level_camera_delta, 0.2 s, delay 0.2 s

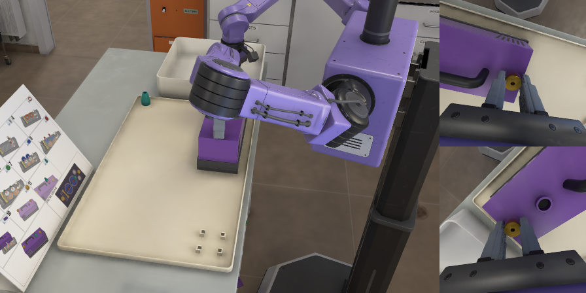R 52 742 1260, 0 100 0, -61 0 -79, 27. L 16 742 1019, 0 100 0, -7 0 -100, 27. Base. Camera 1742, 1 62 79, 100 -2 0

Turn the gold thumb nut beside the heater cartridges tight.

R500499500500618500473 L500500500500601500475 B500500500
